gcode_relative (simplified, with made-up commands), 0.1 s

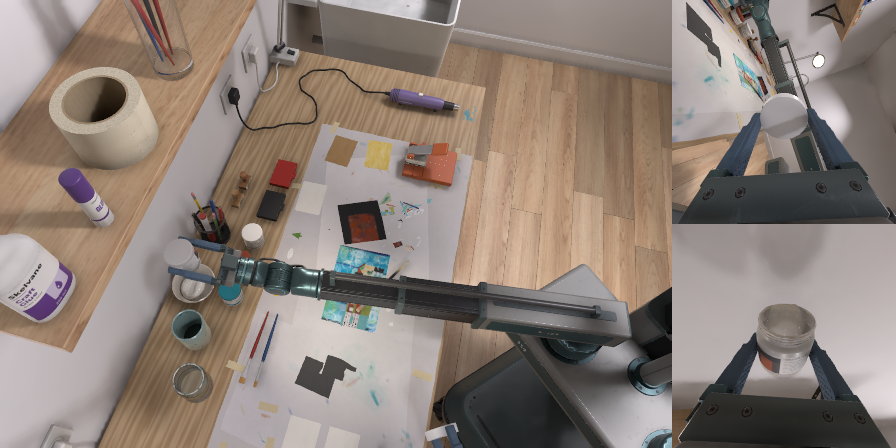R 804 -757 210, 76 -59 27, 61 79 0, 66. L 487 -140 148, -26 -97 0, -25 7 97, 66. Camera 741 -158 1252, -25 -41 -88, -87 50 1

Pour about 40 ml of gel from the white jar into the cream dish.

T1 G91 G1 X-1.5 Y0.4 Z12.6 A-2.0 B-2.7 C0.1 S56.2
T2 G91 G1 X0.0 Y0.0 Z0.0 A0.0 B0.0 C0.0 S55.6
